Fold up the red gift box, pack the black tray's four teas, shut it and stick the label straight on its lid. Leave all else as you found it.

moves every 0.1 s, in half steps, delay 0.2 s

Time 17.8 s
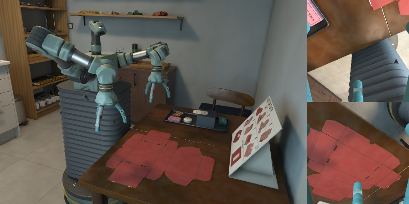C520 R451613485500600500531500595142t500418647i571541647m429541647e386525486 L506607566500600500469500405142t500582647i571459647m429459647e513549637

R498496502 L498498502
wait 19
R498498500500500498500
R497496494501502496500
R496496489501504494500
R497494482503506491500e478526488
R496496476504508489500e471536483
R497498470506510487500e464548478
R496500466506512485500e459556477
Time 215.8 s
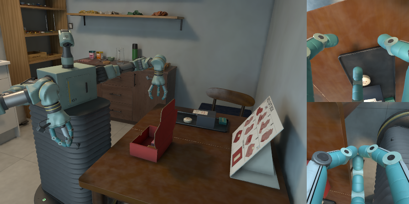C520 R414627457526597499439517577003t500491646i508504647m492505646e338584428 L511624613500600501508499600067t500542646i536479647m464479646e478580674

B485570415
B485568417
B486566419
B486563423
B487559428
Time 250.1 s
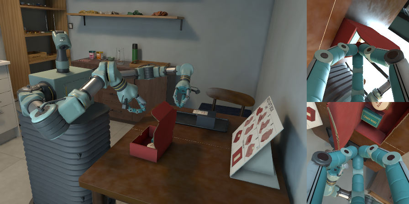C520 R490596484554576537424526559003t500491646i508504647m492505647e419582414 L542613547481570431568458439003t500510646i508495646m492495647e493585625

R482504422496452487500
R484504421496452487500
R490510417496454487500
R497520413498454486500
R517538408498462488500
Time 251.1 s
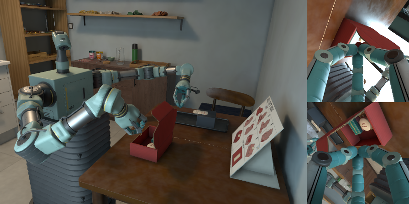C520 R490605452538570561409541510003t500491646i508504647m492505647e409600408 L542613547481570431568458439003t500510646i508495646m492495647e493585625

hold
hold
hold
hold
hold
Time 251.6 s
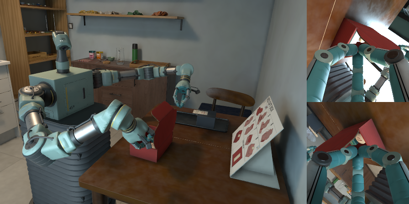C520 R497613446537570561409541508003t500491646i508504647m492505647e412604410 L542613547481570431568458439003t500510646i508495646m492495647e493585625

hold
R498496500
R500496500
hold
R500496500
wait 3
R508504521 L488502478
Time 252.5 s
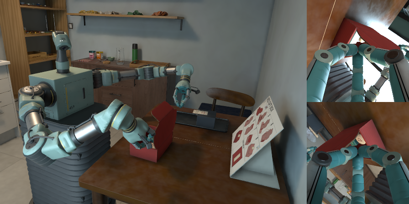C520 R497613445537570561409541508003t500491646i508504647m492505647e413604410 L542613547481570431568458439003t500510646i508495646m492495647e493585625

R517508542 L478508457
R524514559502500500500 L471512438500502502500e512506476
R525512563 L468512434
R519508553 L472508444
R511504543 L474504458
R497500531500502500500 L476500476
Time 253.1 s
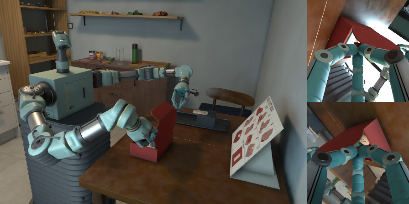C520 R501614453537570561409541508003t500491646i508504647m492505647e416605413 L538614540480570431568459439003t500510646i508495646m492495647e494586623

R486498525 L476498490
R475498521 L471498499
R471498521 L466496504
R468498528 L458496501
R470496536t500499501 L453496496t500501501
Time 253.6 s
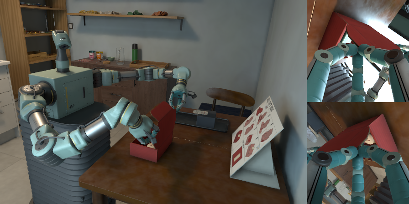C520 R501615459538570561409541509002t500491646i508504647m492505647e417607414 L534615535480570431568459439003t500509646i508495646m492495647e494587623

R473496541 L452498490
R478496548t500498502 L448498483
R484498551t500499501m499499499 L451498474
R494500560 L451500462500502500500i496502499
R505510554i496496498 L464508457i495504499
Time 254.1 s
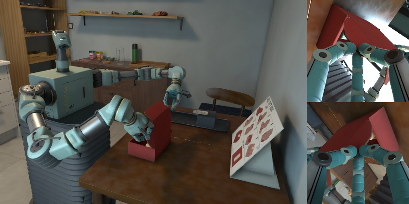C520 R496615465538570560409541509006t500490647i511506648m492505647e414608412 L526615535481570431568459439006t500510647i512494647m492495647e492588628

R514518544i496496498m503498498 L476520457i497502499
R520530535t500499500i499499499m507495496 L489532461i499501500m509506496
R523536527t500498501m512493495 L496538464i501500500m513507494
R523532527m517493493 L496532464m517507493
R519522527m517493493 L494516466t500503501m510505495
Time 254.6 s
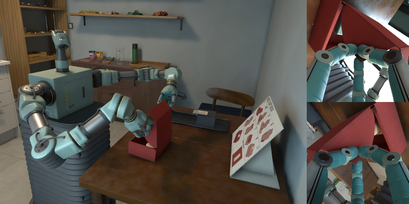C520 R496616473538570561410542509010t500493646i508505646m479509651e417610415 L520617529481570431568459439009t500507645i507495647m480491651e493589626

R510506523t500498501m511495495 L490504477m502501500
R500498510m503499499 L492496491m499499501
R486494480m498501501 L504492522t500502501m498499501
R473490450i499500500 L517488550
R463486427m498501501 L529486574
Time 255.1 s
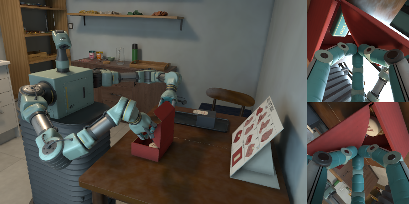C520 R499621478538570561409541509001t500490647i509504646m495503645e420613418 L519621523480570432568459439002t500509646i509495647m493496646e494591623

R460484422t500495500i503502500m495503501 L530484582t500506501i503498500m496498500
R468484432t500486499i511507500m488507501 L526484569t500516501i511494500m489494500
R479484451t500480499i518511500m481511500 L518482548t500521500i518490500m482490500
R488482468t500479499i523513500m477513500 L513482528t500521499i523487500m477487500
R492480475t500478500i522512500m478513500 L512480520t500521499i522487500m478487500
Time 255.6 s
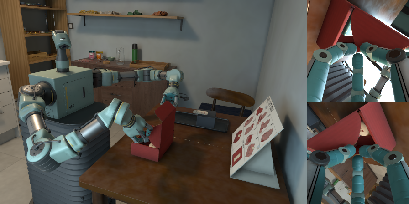C520 R494619468538570561409541509007t500487647i509505646m491505646e412611412 L524619534480570431568459439007t500513647i510494647m491495646e491590629

R492480477 L511480518i515491500
R492480477i508505500 L509480519
R492480477 L509480519
R492480479 L509480519
R495478481500498500500 L511480516500500498500
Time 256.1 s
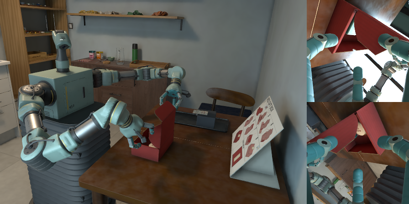C520 R492616461538570561409541509070t500457647i537521646m463521646e410609410 L527616540480570431567459439070t500543647i537479647m463479647e491588630

R495478483498498498500 L509478515499502496500
R497476484497496496500 L508478511499504494500
R498478486495496495500 L508476509501504494500
R500476490495494493500 L507476505501506492500
R501478496492492491500 L504476499500508490500
